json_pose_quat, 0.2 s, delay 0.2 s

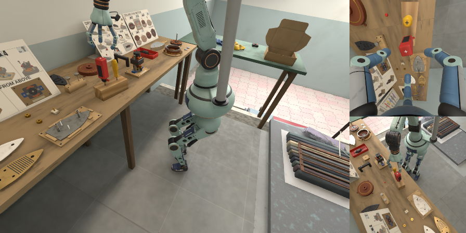R 517 128 1118, 15 4 -99, -44 90 -3, 81, tips 0 -49 147, 42 24 147, -42 24 147. Base. Camera 193 950 1412, -7 -75 -66, -99 0 10
{"arm": {"position": [0.517, 0.128, 1.118], "rotation": [0.077, -0.227, 0.971, 0.005], "gripper": 0.081, "thumb": [0.000, -0.049, 0.147], "index": [0.042, 0.024, 0.147], "middle": [-0.042, 0.024, 0.147]}, "base": [0.000, 0.000, 0.000]}

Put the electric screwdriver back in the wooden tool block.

{"arm": {"position": [0.492, 0.122, 1.125], "rotation": [0.129, -0.226, 0.966, 0.005], "gripper": 0.090, "thumb": [0.000, -0.053, 0.146], "index": [0.046, 0.026, 0.146], "middle": [-0.046, 0.026, 0.146]}}
